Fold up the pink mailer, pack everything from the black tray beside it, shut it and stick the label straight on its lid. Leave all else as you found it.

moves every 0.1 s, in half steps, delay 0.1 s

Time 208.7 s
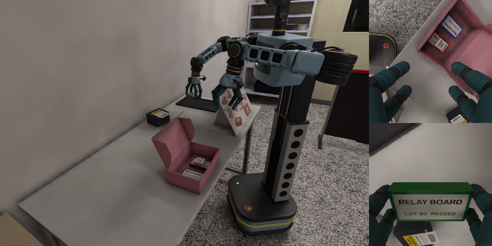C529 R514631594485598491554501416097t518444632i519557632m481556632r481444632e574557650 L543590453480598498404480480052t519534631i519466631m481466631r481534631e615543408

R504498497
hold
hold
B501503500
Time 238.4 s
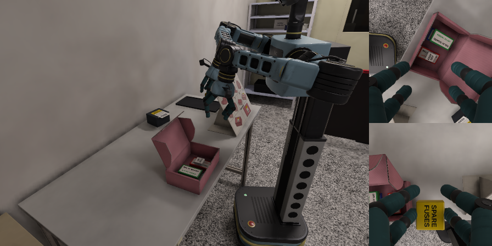C529 R529588494467592521553500585026t518479631i519521631m481524632r481475632e560529558 L532590433479598502402480498052t519534631i519466631m481466631r481534631e595543376

B500502499
B500503498
B500505497
B500506497
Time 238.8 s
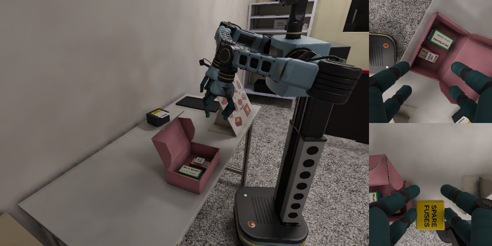C529 R529588494467592521553500585026t518479631i519521631m481524632r481475632e560529557 L532590433479598502402479498052t519534631i519466631m481466631r481534631e594543375

B500508496
B500509495
B500510495
B500510495
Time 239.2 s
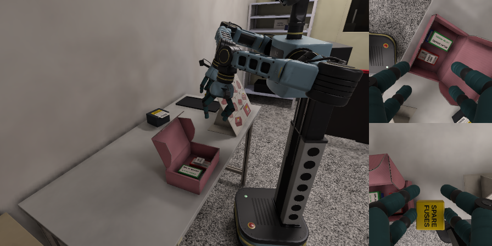C529 R528588492467592521554500584026t518479631i519521631m481524632r481475632e561529555 L531590431479598502402479499052t519534631i519466631m481466631r481534631e593543373

B500510494
B501510494
B501511494
B500511494
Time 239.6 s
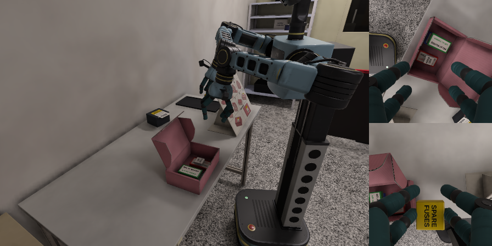C529 R528588489468592522555500583026t518479631i519521631m481524632r481475632e561529552 L529590428479598502402479501052t519534631i519466631m481466631r481534631e590543369

B500510494
B500509495
B500508496
B500507496
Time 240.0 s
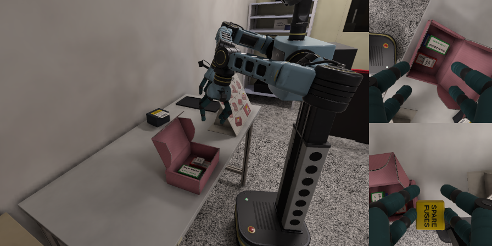C529 R527588487468592523557500582026t518479631i519521631m481524632r481475632e562529549 L527590426480598503402480503052t519534631i519466631m481466631r481534631e587543366

B500506497
B500504498
B500502499
hold
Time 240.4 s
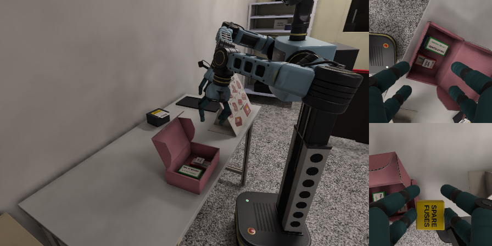C529 R527588485468592523557500582026t518479631i519521631m481524632r481475632e562529547 L527590424480598503402480504052t519534631i519466631m481466631r481534631e586543364

B500501499
B500502498
B500504498
B500506497
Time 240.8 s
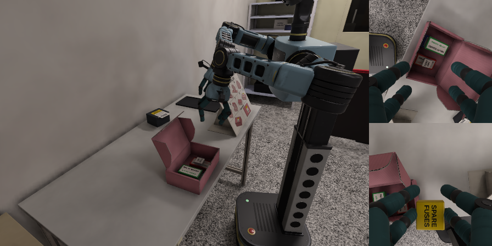C529 R527588486468592523558500582026t518479631i519521631m481524632r481475632e562529547 L526590425480598503402479504052t519534631i519466631m481466631r481534631e585543364

B500507496
B500508495
B500509495
B500510495
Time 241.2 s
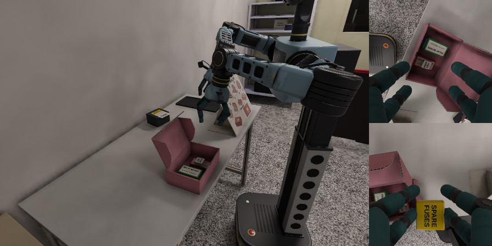C529 R526588484469592523559500581026t518479631i519521631m481524632r481475632e562529545 L525590423480598503402480505052t519534631i519466631m481466631r481534631e584543361

B500510495
B500510494
B500511494
B500511494
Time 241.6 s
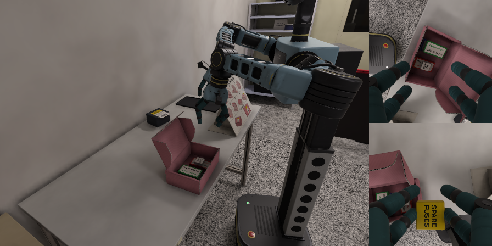C529 R526588481469592524560500580026t518479631i519521631m481524632r481475632e563529542 L524590420480598504402479506052t519534631i519466631m481466631r481534631e581543358

B500510494
B500510494
B500509495
B501508496
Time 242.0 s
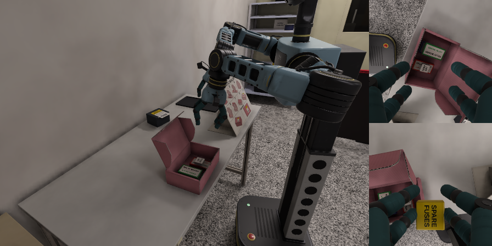C529 R525588479469592524561500579026t518479631i519521631m481524632r481475632e563529539 L522590418480598504402480508052t519534631i519466631m481466631r481534631e578543355

B501507496
B500506497
B500504498
hold
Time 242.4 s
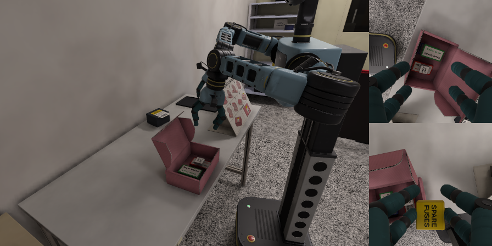C529 R524588477470592525562500578026t518479631i519521631m481524632r481475632e563529537 L520590416480598504403480509052t519534631i519466631m481466631r481534631e576543353

B500501499
B499501499
B500503499
B500504498
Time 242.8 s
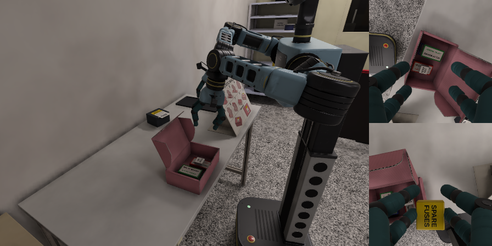C529 R524588477470592525562500578026t518479631i519521631m481524632r481475632e563529537 L520590416480598504403479510052t519534631i519466631m481466631r481534631e576543352

B500505497
B500506496
B500508496
B500509495
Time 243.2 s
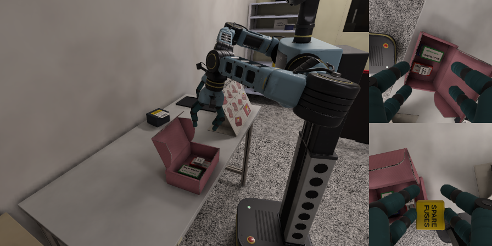C529 R524588476470592525563500578026t518479631i519521631m481524632r481475632e563529535 L519590415480598504403480510052t519534631i519466631m481466631r481534631e575543350

B500509495
B500510494
B500511494
B500511494
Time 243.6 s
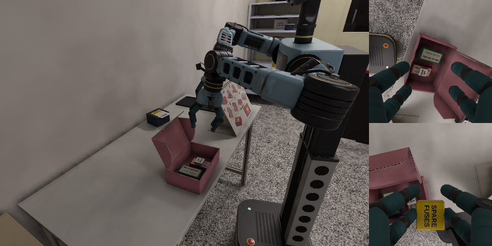C529 R523588474470592525564500577026t518479631i519521631m481524632r481475632e563529532 L518590413480598505403479512052t519534631i519466631m481466631r481534631e572543348

B500511494
B500510494
B501510494
B501510495
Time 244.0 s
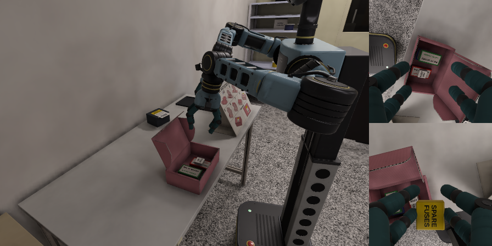C529 R522588471471592526565500576026t518479631i519521631m481524632r481475632e564529529 L516590410480598505403480513052t519534631i519466631m481466631r481534631e569543344

B500509495
B500507496
B500506497
B500505497
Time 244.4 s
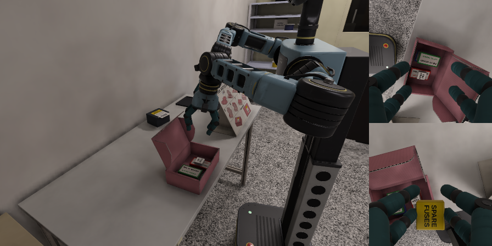C529 R521588469471592526566500575026t518479631i519521631m481524632r481475632e563529527 L514590409480598505403480515052t519534631i519466631m481466631r481534631e566543342

B500504498
hold
B500501499
B500502499
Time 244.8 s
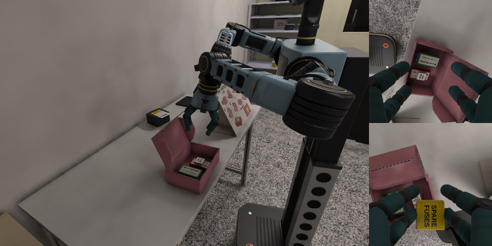C529 R521588468471592526567500574026t518479631i519521631m481524632r481475632e563529525 L514590408480598505403479515052t519534631i519466631m481466631r481534631e565543340

B500503498
B500504498
B500505497
B500507496
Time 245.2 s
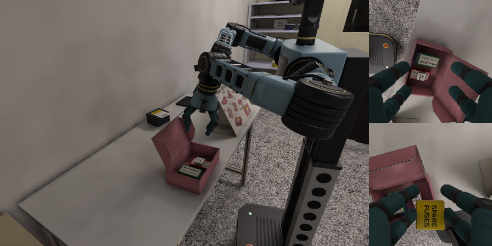C529 R521588468471592527567500574026t518479631i519521631m481524632r481475632e563529525 L513590408480598505403479516052t519534631i519466631m481466631r481534631e564543340

B500509495
B500510495
B500510495
B500510494
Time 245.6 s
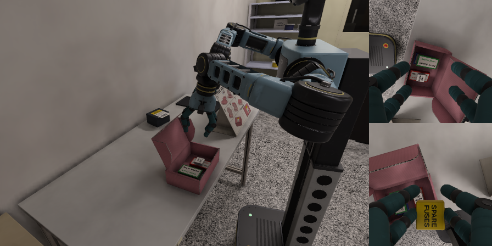C529 R520588466472592527568500573026t518479631i519521631m481524632r481475632e563529522 L512590406480598506404480517052t519534631i519466631m481466631r481534631e562543337

B500510494
B500511494
B500511494
B500510494
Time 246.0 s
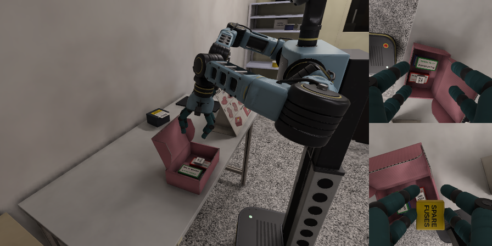C529 R519588464472592527569500572026t518479631i519521631m481524632r481475632e563529519 L510590404480598506404479518052t519534631i519466631m481466631r481534631e559543334

B500509495
B500508496
B500507496
B500505497
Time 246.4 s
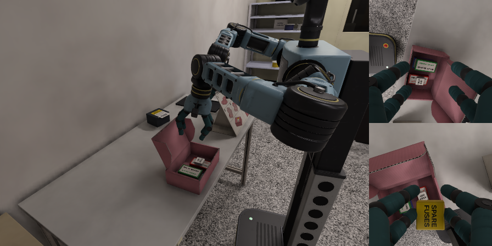C529 R518588461473592528571500571026t518479631i519521631m481524632r481475632e563529516 L508590401480598506404480520052t519534631i519466631m481466631r481534631e556543332

B500504498
hold
hold
B500501499
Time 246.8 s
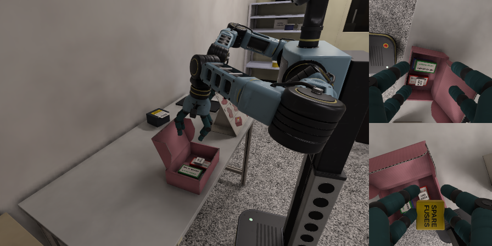C529 R518588460473592528571500570026t518479631i519521631m481524632r481475632e563529515 L507590400480598506404479521052t519534631i519466631m481466631r481534631e555543330

B500503498
B500504498
B500506497
B500507496
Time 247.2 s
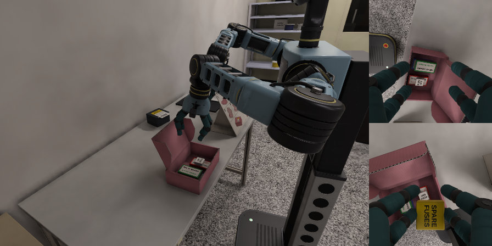C529 R518588460473592528571500570026t518479631i519521631m481524632r481475632e563529514 L507590400480598506404479521052t519534631i519466631m481466631r481534631e554543330

B501508495
B501509495
B500510495
B500511494
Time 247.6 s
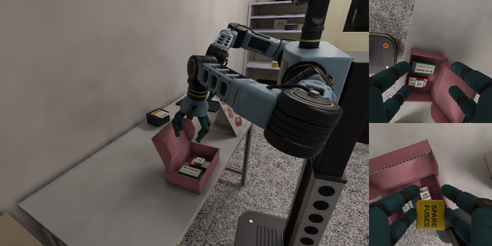C529 R517588459473592528572500569026t518479631i519521631m481524632r481475632e563529512 L505590399480598507405479522052t519534631i519466631m481466631r481534631e551543328

B500511494
B500511494
B500510494
B500510494
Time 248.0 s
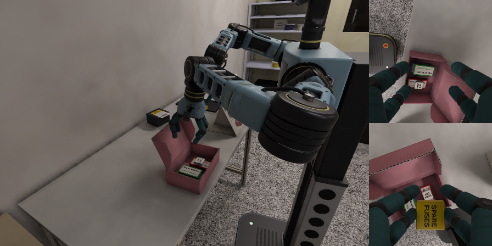C529 R516588456474592529573500568026t518479631i519521631m481524632r481475632e563529509 L503590396481598507405479524052t519534631i519466631m481466631r481534631e548543325

B500509495
B500509496
B500508496
B500506496
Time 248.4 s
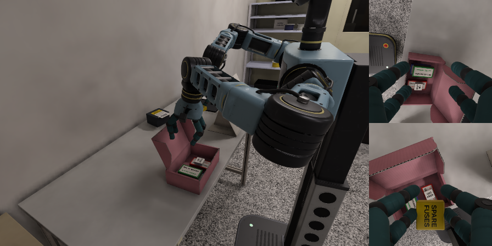C529 R515588454474592529574500567026t518479631i519521631m481524632r481475632e563529506 L501590395481598507405480525052t519534631i519466631m481466631r481534631e545543322

B500505497
hold
B500502499
hold
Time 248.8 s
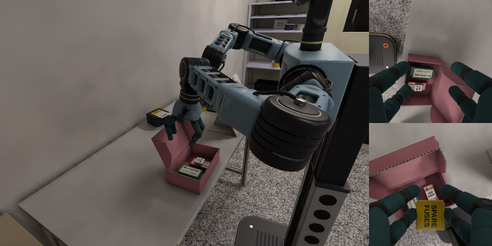C529 R514588453474592530575500566026t518479631i519521631m481524632r481475632e563529505 L500590393481598508406479526052t519534631i519466631m481466631r481534631e543543321

B500502499
B500503498
B500506497
B500508496
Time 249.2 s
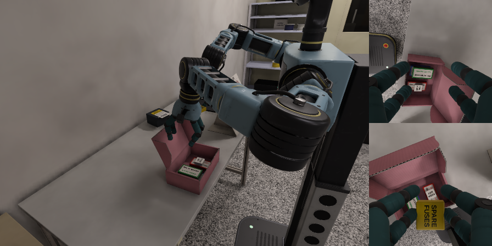C529 R514588453474592530575500566026t518479631i519521631m481524632r481475632e562529504 L499590393481598508406479526052t519534631i519466631m481466631r481534631e543543320

B500509495
B500510494
B500512493
B501514492
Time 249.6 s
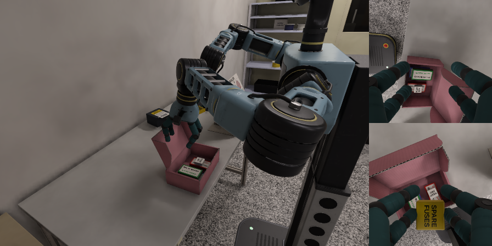C529 R513588450475592530576500565026t518479631i519521631m481524632r481475632e562529501 L497590391481598508406480528052t519534631i519466631m481466631r481534631e540543318

B501515492
B500516492
B500516491
B500517490
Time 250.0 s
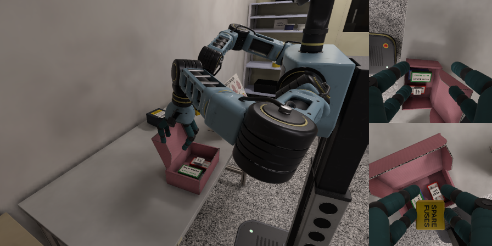C529 R511588447476592530577500563026t518479631i519521631m481524632r481475632e561529497 L494590389481598508407480530052t519534631i519466631m481466631r481534631e535543314

B500517490
B500518490
B501518490
B501518490
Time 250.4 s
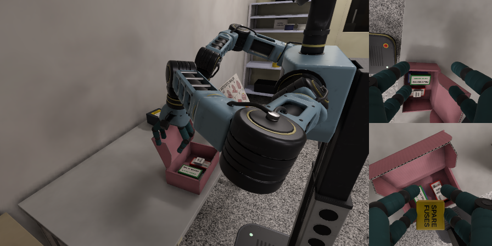C529 R509588444476592531579500561026t518479631i519521631m481524632r481475632e561529492 L491590386481598509408479533052t519534631i519466631m481466631r481534631e529543310

B500517491
B500517491
B500516491
B500515491
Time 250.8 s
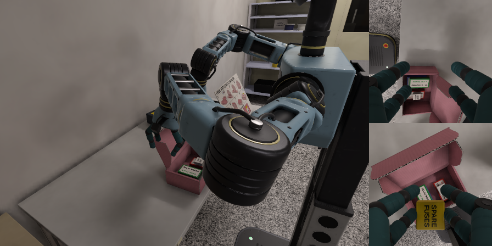C529 R507588441477592532581499559026t518479631i519521631m481524632r481475632e560529487 L487590383482598509408480535052t519534631i519466631m481466631r481534631e523543306

B500514492
B500513493
B500511494
B500509495
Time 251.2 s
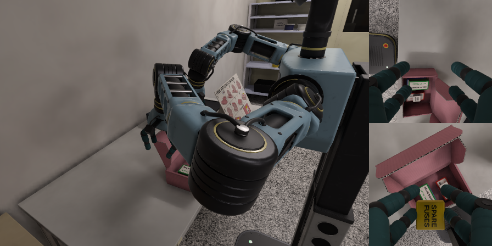C529 R505588438478592532582500557026t518479631i519521631m481524632r481475632e559529483 L484590380482598510409479537052t519534631i519466631m481466631r481534631e518543303

B500508496
B500506497
B500504497
hold
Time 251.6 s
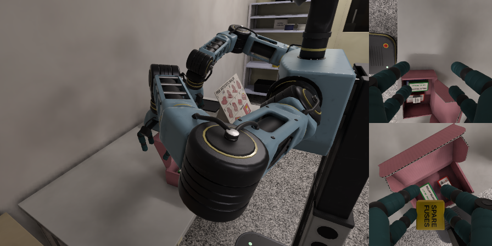C529 R504588436478592533583500556026t518479631i519521631m481524632r481475632e558529481 L481590379482598510410479538052t519534631i519466631m481466631r481534631e515543301

hold
hold
R503502501 L503500501
R503510501e499512498 L503510501e500512500
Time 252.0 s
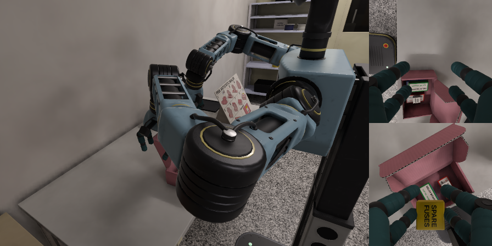C529 R503588436479592533583500555026t518479631i519521631m481524632r481475632e559529481 L481590379482598510410480539052t519534631i519466631m481466631r481534631e515543301

R503524501e499528498 L502526499e500526500
R503542501e499544498 L503542501e500544500
R503556501e497556499 L503554501e500554500
R503566501e497560499 L503564501e500556500
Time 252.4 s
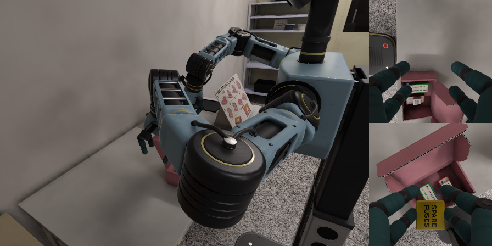C529 R503590436479592533583500556026t518479631i519521631m481524632r481475632e558532481 L481592379482598510410479539052t519534631i519466631m481466631r481534631e515546301

R504562500e497560499 L504562500e500556500
R504556500e499556498 L504556500e500554500
R504554500e499556498 L504554500e498556501
R503554501e499556498 L503552501e498554501
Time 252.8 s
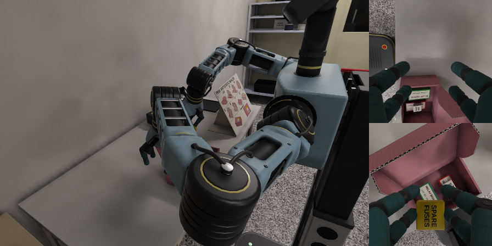C529 R503602436479592533583500555026t518479631i519521631m481524632r481475632e558542481 L481604379482598510410480539052t519534631i519466631m481466631r481534631e515556301

R503552501e499556498 L503552501e498554501
R503552501e499556498 L503552501e498554501
R503552501e499556498 L503554501e498554501
R503552501e500554500 L504552500e498554501
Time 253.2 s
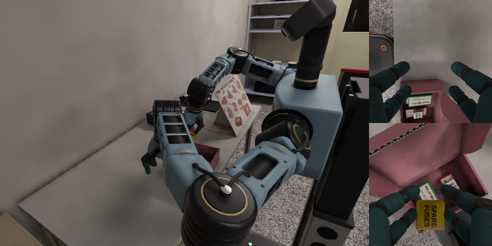C529 R503610436479592533583500555026t518479631i519521631m481524632r481475632e558551481 L481612379482598510410480539052t519534631i519466631m481466631r481534631e515565301

R503550501e499552498 L504550500e498550501
R503542501e500548500 L503542501e498548501
R504530500e502540499 L503530501e499540503
hold
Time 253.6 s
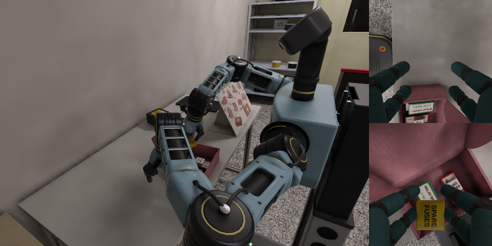C529 R503620436479592533583500556026t518479631i519521631m481524632r481475632e558560481 L481622379482598510410479539052t519534631i519466631m481466631r481534631e515574301

hold
hold
hold
hold
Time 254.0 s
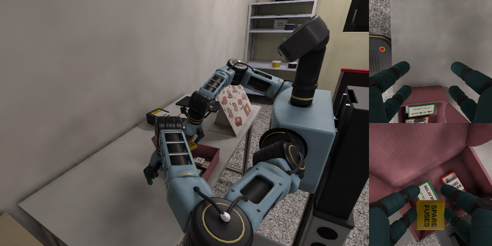C529 R504622436478592533583500556026t518479631i519521631m481524632r481475632e559563480 L481624379482598510410479539052t519534631i519466631m481466631r481534631e515577301

R498530501500472500500
R495558498500444500500
R492582497500420500500
R494588496498418501500
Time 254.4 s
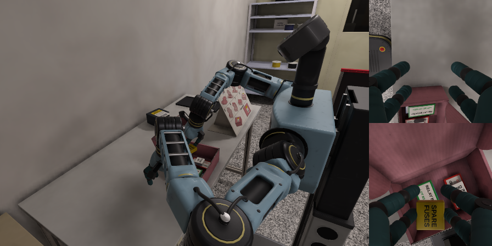C529 R503628435473592529572499570026t518479631i519521631m481524632r481475632e559565482 L481624379482598510410480539052t519534631i519466631m481466631r481534631e515577301

R496604497498440501500
R499614498
R502608499
R504588498t500493500i500507500m500466483r500535483
